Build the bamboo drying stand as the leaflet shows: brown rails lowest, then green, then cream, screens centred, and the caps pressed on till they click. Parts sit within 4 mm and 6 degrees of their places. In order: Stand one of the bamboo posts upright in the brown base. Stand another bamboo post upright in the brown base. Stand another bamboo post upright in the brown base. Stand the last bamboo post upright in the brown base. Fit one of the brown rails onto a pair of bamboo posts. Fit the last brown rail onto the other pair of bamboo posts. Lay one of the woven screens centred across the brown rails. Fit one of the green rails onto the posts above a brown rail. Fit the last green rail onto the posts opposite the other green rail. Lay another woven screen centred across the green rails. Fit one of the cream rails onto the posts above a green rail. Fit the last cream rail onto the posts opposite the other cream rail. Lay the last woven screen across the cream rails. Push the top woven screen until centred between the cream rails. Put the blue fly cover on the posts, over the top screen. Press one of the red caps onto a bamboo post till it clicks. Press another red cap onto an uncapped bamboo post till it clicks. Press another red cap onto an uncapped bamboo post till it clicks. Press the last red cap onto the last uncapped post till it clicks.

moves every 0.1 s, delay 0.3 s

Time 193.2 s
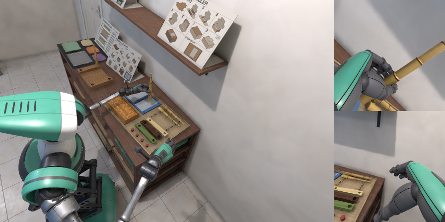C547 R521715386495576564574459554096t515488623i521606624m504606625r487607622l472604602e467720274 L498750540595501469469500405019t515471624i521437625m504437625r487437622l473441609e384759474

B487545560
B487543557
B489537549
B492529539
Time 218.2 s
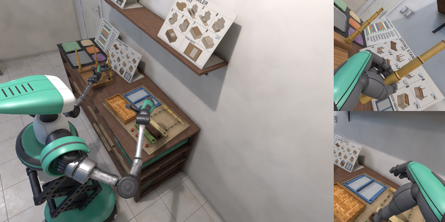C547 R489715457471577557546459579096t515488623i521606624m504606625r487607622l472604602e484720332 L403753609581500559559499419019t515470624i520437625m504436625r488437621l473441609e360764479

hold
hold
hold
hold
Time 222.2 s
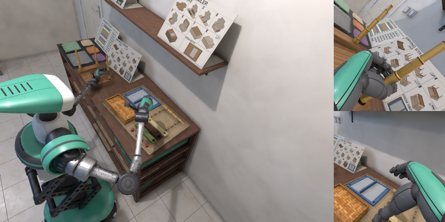C547 R487715460470577557545459579096t515488623i521606624m504606625r487607622l472604602e484720335 L401764611581502559559504419019t515470624i521436626m504436626r488436621l473440609e353763482

L500506500
L500505500
hold
hold
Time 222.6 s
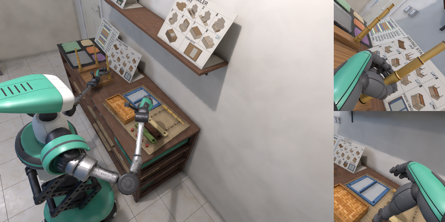C547 R487715460470577557545459579096t515488623i521606624m504606625r487607622l472604602e484720335 L401765611581502559559503419019t515470624i521436626m504436626r488436621l473440609e354764482

hold
L500506499
L500512499
L499516499
L499515499
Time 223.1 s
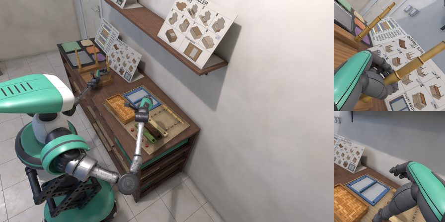C547 R487715460470577557545459579096t515488623i521606624m504606625r487607622l472604602e484720335 L401767611581502559559503419019t515470624i521436626m504436626r488436621l473441609e353763482

L499510499
L500503500
Lt500485495i500510497m500505498r500503499l499500500
hold
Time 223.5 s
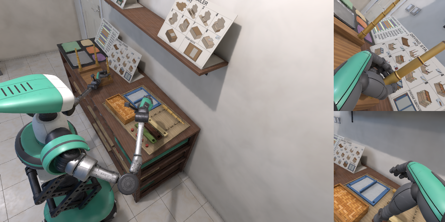C547 R487715460470577557545459579096t515488623i521606624m504606625r487607622l472604602e484720335 L401772610581502559559503419019t515470624i521436626m504436626r488436621l473441609e352763483

Lt500488497i500507498m500504499r500502499
Lt500496499i500502499m500501499r500501500
Lt499500500i500499500m500499500r500499500l501499500
Lt499501500i500498500m500498500r500498500l501498500
Lt499502500i500498500m500498500r500497500l501497500
Lt500502500i500498500m500497500r500497500l500497500
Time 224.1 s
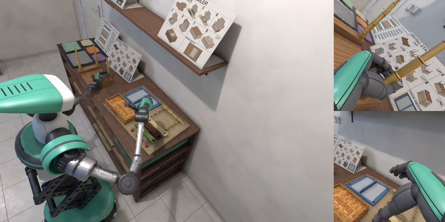C547 R487715459470577557545459579096t515488623i521606624m504606625r487607622l472604602e484720335 L401773611581502559559503419020t516471625i521436626m504435626r487436621l472440609e352763483

Lt500505500i500495500m500495500r500494500l500493500
Lt500506500i500495500m500495500l500491500
Ll500491500
Lt500502500l500494500
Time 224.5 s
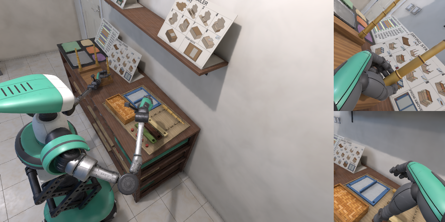C547 R487715460470577557545459579096t515488623i521606624m504606625r487607622l472604602e484720335 L401774610581502559559503419025t515473625i521433626m504432626r487433621l473437609e352763483

hold
hold
L499499499
L492499494
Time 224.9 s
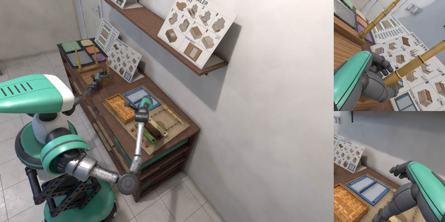C547 R487715460470577557545459579096t515488623i521606624m504606625r487607622l472604602e484720335 L401773610581502559559503419035t515478625i521428626m504428626r487428621l473427609e352763483

L485497488
L479487484
L477475482
L481471486
L488476491
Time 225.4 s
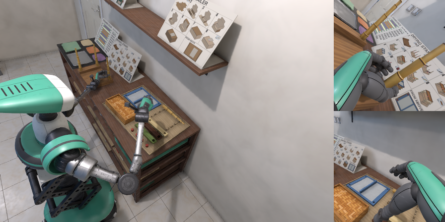C547 R487715460470577557545459579096t515488623i521606624m504606625r487607622l472604602e484720335 L399773609581502559559503419035t515478625i521428626m504428626r487428621l473427609e349765480

L495485496
hold
L500499500
hold
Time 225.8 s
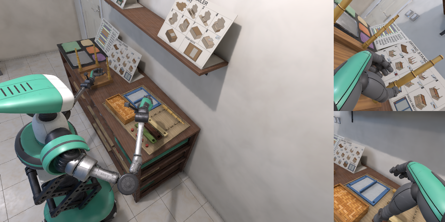C547 R487715459470577557545459579096t515488623i521606624m504606625r487607622l472604602e484720335 L390763603580502559559503420035t515478625i521428626m504428626r487428621l473427609e346769473

hold
B501496491
B502489476
B503480459
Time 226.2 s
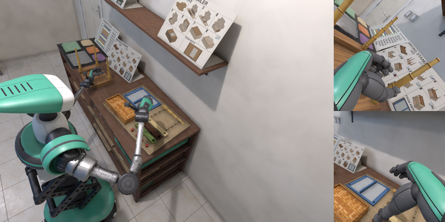C547 R487715460470577557545459579096t515488623i521606624m504606625r487607622l472604602e484720335 L390762602580502559559502420035t515478625i521428626m504428626r487428621l473427609e346769472

B504473446
B504468435
B504466429
B504466429
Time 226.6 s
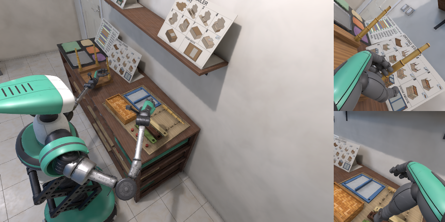C547 R493715450474577558550459577096t515488623i521606624m504606625r487607622l472604602e484720325 L405763599584502554554502416035t515478625i521428626m504428626r487428621l473427609e353769471

B504469435
B504473444
B503480458
B502488475
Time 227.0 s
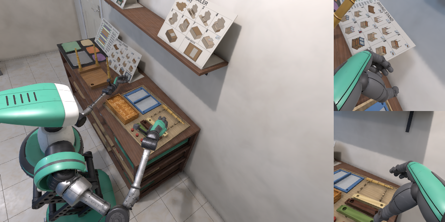C547 R513715415485577562564459565096t515488623i521606624m504606625r487607622l472604602e478720295 L455762578593502537537503407035t515478625i521428626m504428626r487428621l473427609e379769463

B502494487
B505493484
B508487470
B512479453
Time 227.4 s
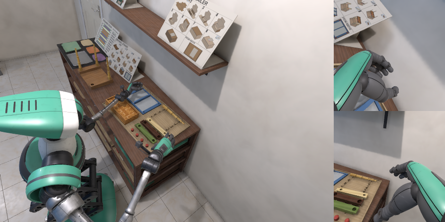C547 R521715391493576564571459557096t515488623i521606624m504606625r487607622l472604602e471720276 L482761560597502526526503403035t515478625i521428626m504428626r487428621l473427609e394769456

B516473441
B518470433
B518469431
B516470433
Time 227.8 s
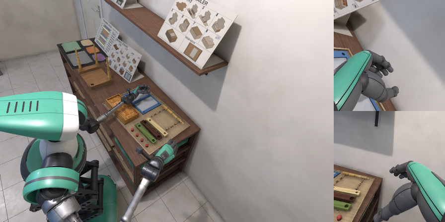C547 R525715377499577564576459551096t515488623i521606624m504606625r487607622l472604602e468720266 L502762548599502517517502401035t515478625i521428626m504428626r487428621l473427609e405769451

B515474441
B512479453
B508486469
hold
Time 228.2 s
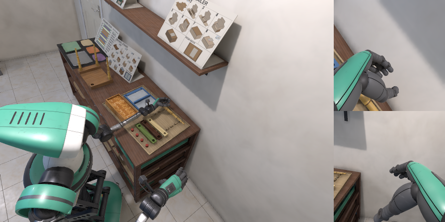C547 R535715339511577563584459535096t515488623i521606624m504606625r487607622l472604602e456720242 L545762512600502498498503400035t515478625i521428626m504428626r487428621l473427609e430769436

hold
hold
hold
hold
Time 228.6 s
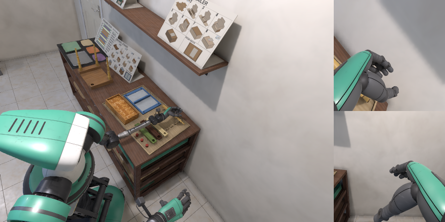C547 R536715319517576562587459527096t515488623i521606624m504606625r487607622l472604602e449720231 L563762490599502489489503401035t515478625i521428626m504428626r487428621l473427609e442769426

hold
hold
hold
L499499503502501503500t500497500i500502500m500501500r500502500l499501500
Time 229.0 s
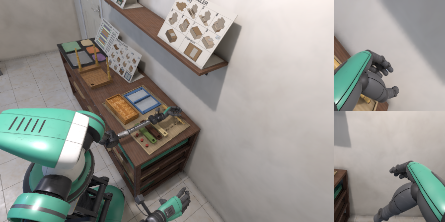C547 R536715321517577562587459527096t515488623i521606624m504606625r487607622l472604602e449720231 L562762492599502489489502401035t515478625i521428626m504428626r487428621l473427609e441769427

L498499504504502506500t500498500m500502500
L497497507507503510500
L496497509509503513500l500501500
L496496511510504514500
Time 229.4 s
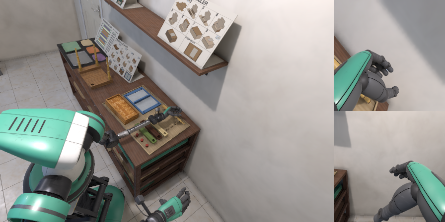C547 R536715321517577562587459527096t515488623i521606624m504606625r487607622l472604602e449720231 L562762492599502489489503401035t515478625i521428626m504428626r487428621l473427609e441769427

L496498511510504515500
L496497511511504515500
L496497511511504516500
L496497511510504515500
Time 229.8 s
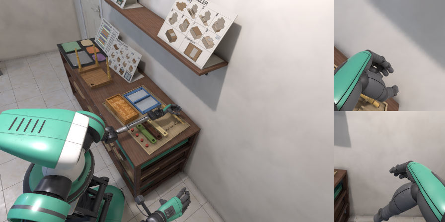C547 R536715321517577562587459527096t515488623i521606624m504606625r487607622l472604602e449720231 L560762495597518486484510402031t515476625i521430626m504430626r487430621l472428609e438766435

L496497510510505515500
L496497511511505515500
L497498511511504516500
L497499511510504516500
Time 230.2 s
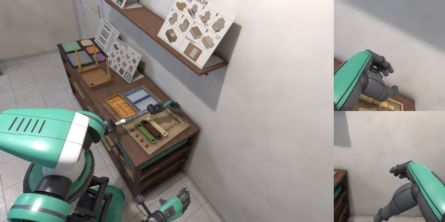C547 R536715321517577562587459527096t515488623i521606624m504606625r487607622l472604602e449720231 L558762500590541485475520405031t515476625i521430626m504430626r487430621l472428609e434760446

L497499510510504515500
L497500510511504515500
L497503510511504515500
L497505511510504515500
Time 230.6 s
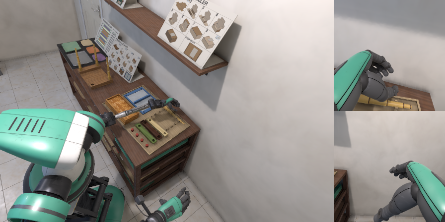C547 R536715321517577562587459527096t515488623i521606624m504606625r487607622l472604602e449720231 L556762506576564488463527411031t515476625i521430626m504430626r487430621l472428609e433751456

L497507511510504515500
L497508511511504515500
L497511510511504515500
L496513510510504515500
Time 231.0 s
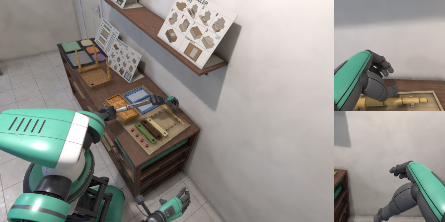C547 R536715321517577562587459527096t515488623i521606624m504606625r487607622l472604602e449720231 L553763511559580494451530418031t515476625i521430626m504430626r487430621l472428609e434743462

L497515511510504515500
L497517511511504515500
L497517511510504514500
L497514508508503511500
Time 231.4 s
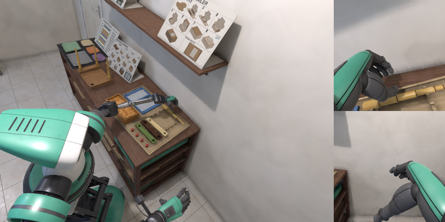C547 R536715321517577562587459527096t515488623i521606624m504606625r487607622l472604602e449720231 L551768515540591504440529425031t515476625i521430626m504430626r487430621l472428609e437736466

L498509506506502508500
L498505503
L499501501501500502500
hold
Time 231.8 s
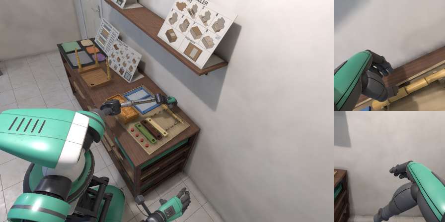C547 R536715321517577562587459527096t515488623i521606624m504606625r487607622l472604602e449720231 L549775520522597514431526433031t515476625i521430626m504430626r487430621l472428609e442733466

hold
hold
hold
L501500499
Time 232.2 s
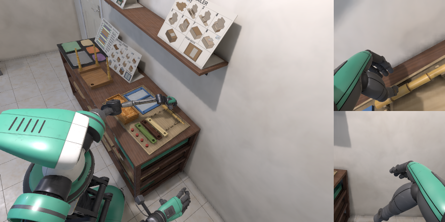C547 R536715321517577562587459527096t515488623i521606624m504606625r487607622l472604602e449720231 L548776521518597517429524434031t515476625i521430626m504430626r487430621l472428609e443732466

L501501498
hold
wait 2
L499509502
L497519503501499500500
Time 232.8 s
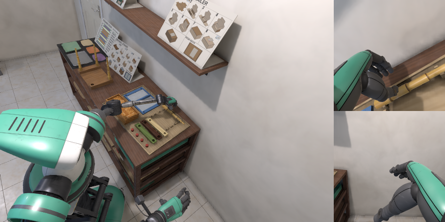C547 R536715321517577562587459527096t515488623i521606624m504606625r487607622l472604602e449720231 L549776520518597517429524434031t515476625i521430626m504430626r487430621l472428609e443733465

L497529503
L498532502
L500528501
L500520500
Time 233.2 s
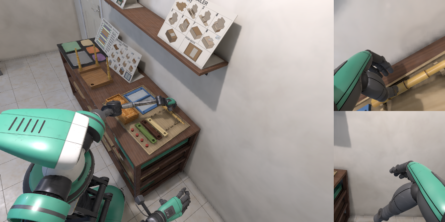C547 R536715321517577562587459527096t515488623i521606624m504606625r487607622l472604602e449720231 L548780521518597517429525434031t515476625i521430626m504430626r487430621l472428609e443734465

L500510500
hold
hold
Lt500496500i500504500m500504500r500502501l500503500
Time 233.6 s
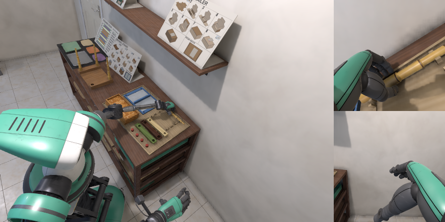C547 R536715321517577562587459527096t515488623i521606624m504606625r487607622l472604602e449720231 L548792521517597518429525434031t515476625i521430626m504430626r487430621l472428609e445738462

Lt500494500i500506500m500506500r500504501l500505500
Li500507500r500504500l500505500
Lt500494500i500507500m500506500r500506500l500505500
Lt500499499i500502499m500501499r500507500l500507500
Lt501492498i500504499m500502499r500507500
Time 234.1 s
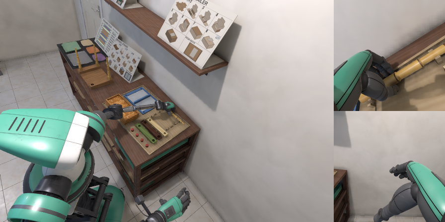C547 R536715321517577562587459527096t515488623i521606624m504606625r487607622l472604602e449720231 L548792521517597518429525434025t515473625i521433626m504433626r487432622l472431610e445738461

Lt502485495i500507497m500503498r500502499
Lt502480494i499508498m500504499r500503499
Li499509497r501504499
Lr501503499l500501500
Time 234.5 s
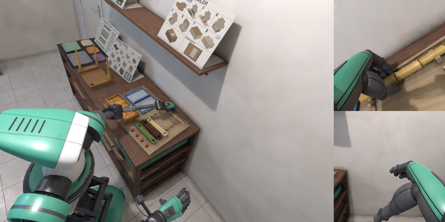C547 R536715321517577562587459527096t515488623i521606624m504606625r487607622l472604602e449720231 L548792521517597518429525434021t515473625i521437626m504436625r487437622l472438610e445738461

Lm500505498r501504498
hold
Lr500503499
hold
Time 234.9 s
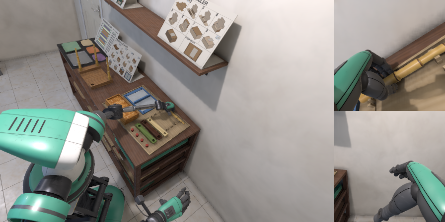C547 R536715321517577562587459527096t515488623i521606624m504606625r487607622l472604602e449720231 L548792521517597518429525434019t515471624i521437625m504436625r488437622l472439610e445738461

hold
hold
L499499501
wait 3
L500490500
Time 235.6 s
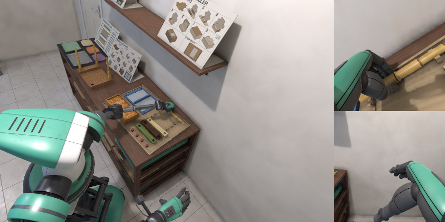C547 R536715321517577562587459527096t515488623i521606624m504606625r487607622l472604602e449720231 L548792521517597518429525434019t515471624i521437625m504437625r487437622l472440610e445738461

L500478499e495490508
L500462499e492483512
L500452498499500500500
L502446494496500497500
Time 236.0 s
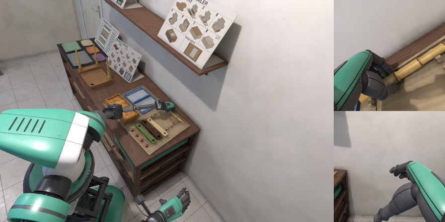C547 R536715321517577562587459527096t515488623i521606624m504606625r487607622l472604602e449720231 L548791521517597518429525434019t515471624i521437625m504437625r487437622l472440610e445738462

L503449489492501494500t500483495m501504499
L505456486488501490500
L506464484485501488500
L506471483484501488500
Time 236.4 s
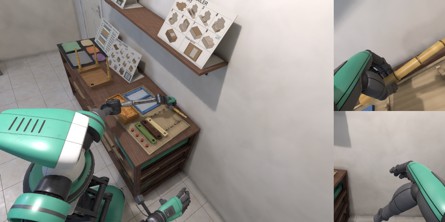C547 R536715321517577562587459527096t515488623i521606624m504606625r487607622l472604602e449720231 L548773521519597516430525433019t516470624i521437625m504437625r487438622l473440610e442731467

L507474483484501488500
L507478483485501487500
L507482483485501487500
L506488484485501487500
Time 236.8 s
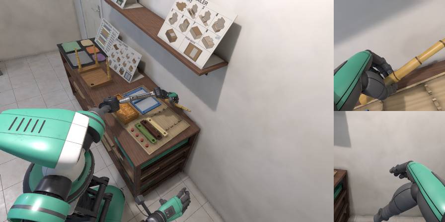C547 R536715321517577562587459527096t515488623i521606624m504606625r487607622l472604602e449720231 L551759515533594500433524430019t516470624i521437625m504437625r487438622l473440610e438729468

L507491484484502487500t499483494r500503499
L506497483484502488500
L507499483484501488500
L507501483485501487500
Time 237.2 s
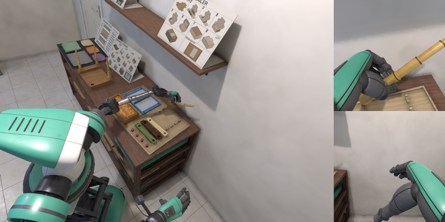C547 R536715321517577562587459527096t515488623i521606624m504606625r487607622l472604602e449720231 L555751507550585481436520426019t516470624i521437625m504437625r487438622l473440610e438733467

L507501484485501487500
L506502484485501487500
L507502483484501488500
L507502483484501487500e503518485
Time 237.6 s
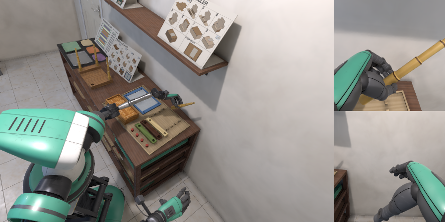C547 R536715321517577562587459527096t515488623i521606624m504606625r487607622l472604602e449720231 L559749499563568463438515423019t515470624i520437625m504437626r487438622l473440610e438741462

L507502483485500487500
L507503483485500487500
L508502483485501487500
L508502483485501488500
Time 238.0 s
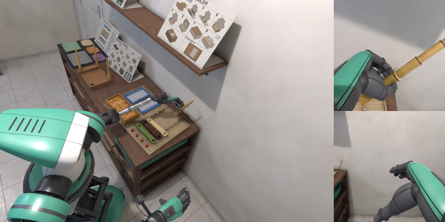C547 R536715321517577562587459527096t515488623i521606624m504606625r487607622l472604602e449720231 L563749491574542448439509421019t515470624i520437625m504437626r487438622l473440610e439749456

L507503484485501488500
L506502486488501490500
L504502490491500493500t499483495
L502500495496500496500
